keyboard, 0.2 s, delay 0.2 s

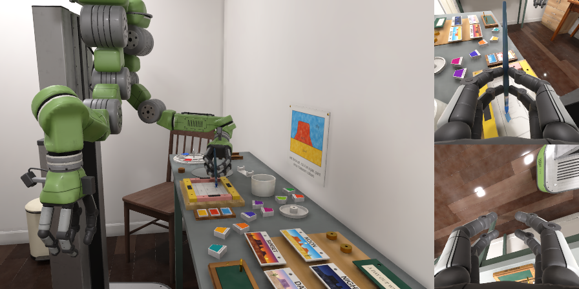R -276 317 583, 0 100 0, 16 0 99, 30, tips 18 -23 147, 18 22 146, -18 23 147, -18 -23 147. L -2 318 1097, -13 50 -85, -99 0 15, 3, tips 19 8 146, 18 -12 146, -18 -10 146, -18 9 146. Base. Camera 413, 0 20 98, 100 -1 0

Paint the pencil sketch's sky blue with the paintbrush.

R> x1 L> s11 x3
